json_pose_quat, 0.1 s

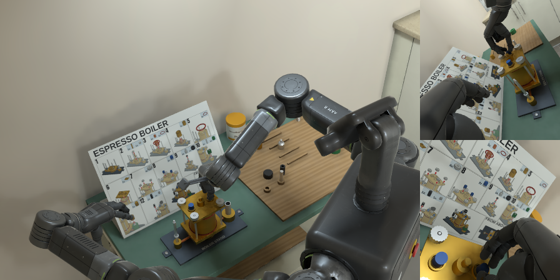R 481 -85 168, 5 -5 -100, 77 -64 7, 12, tips 16 32 124, 24 61 126, 6 57 123, -10 40 67, -22 39 59. L 595 195 208, -4 -28 -96, 10 95 -28, 96, tips 15 12 123, 21 -106 124, 4 -106 125, -13 -107 122, -28 -104 102. Base. Camera -146 727 1281, 45 -60 -66, -83 -56 -6
{"right": {"position": [0.481, -0.085, 0.168], "rotation": [0.031, 0.904, 0.426, 0.012], "gripper": 0.012, "thumb": [0.016, 0.032, 0.124], "index": [0.024, 0.061, 0.126], "middle": [0.006, 0.057, 0.123], "ring": [-0.010, 0.040, 0.067], "little": [-0.022, 0.039, 0.059]}, "left": {"position": [0.595, 0.195, 0.208], "rotation": [0.012, -0.051, -0.988, 0.142], "gripper": 0.096, "thumb": [0.015, 0.012, 0.123], "index": [0.021, -0.106, 0.124], "middle": [0.004, -0.106, 0.125], "ring": [-0.013, -0.107, 0.122], "little": [-0.028, -0.104, 0.102]}, "base": [0.000, 0.000, 0.000]}

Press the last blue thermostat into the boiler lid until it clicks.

{"right": {"position": [0.481, -0.085, 0.174], "rotation": [0.028, 0.904, 0.426, 0.011], "gripper": 0.023, "thumb": [0.016, 0.029, 0.124], "index": [0.024, 0.063, 0.126], "middle": [0.007, 0.071, 0.129], "little": [-0.021, 0.039, 0.060]}, "left": {"position": [0.597, 0.195, 0.208]}}
